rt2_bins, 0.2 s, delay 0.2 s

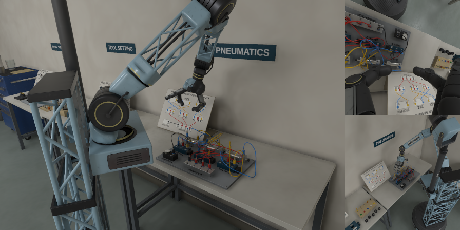R 476 404 304, -28 19 -94, -68 65 34, 50, tips 0 -38 160, 30 125 157, 0 35 162, -30 124 157. Camera 58 -880 795, 23 90 -37, 96 -27 -6

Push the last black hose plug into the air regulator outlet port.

0 135 127 131 118 129 100 171 128 128 128 128 128 128 128 128 128 128 128 128
